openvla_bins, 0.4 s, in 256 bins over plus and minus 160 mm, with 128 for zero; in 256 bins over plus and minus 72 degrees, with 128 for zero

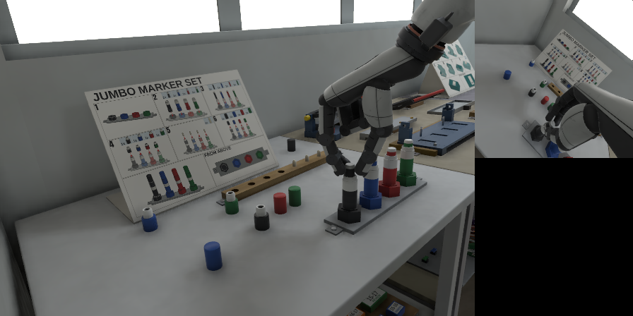R 194 9 551, 7 94 33, -77 -16 62, 11, tips 21 49 176, 34 81 178, 9 82 178, -14 61 79, -31 60 72. Base. Camera 1167, -10 -94 -32

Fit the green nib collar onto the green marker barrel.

128 128 128 128 128 128 43 128 125 128 128 134 128 128 132 128 128 127 134 128 125 136 128 128 128
